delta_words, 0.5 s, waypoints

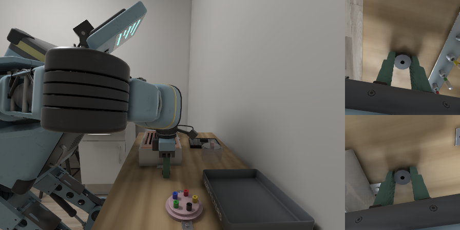R -15 279 502, 0 100 0, 6 0 -100, 27. L -60 278 941, 1 100 0, 5 0 -100, 26. Base. Camera 1093, 0 18 98, 100 -2 0

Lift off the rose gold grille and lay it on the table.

R up 4 tipaway 0 open 18 L up 6 ccw 1 open 18
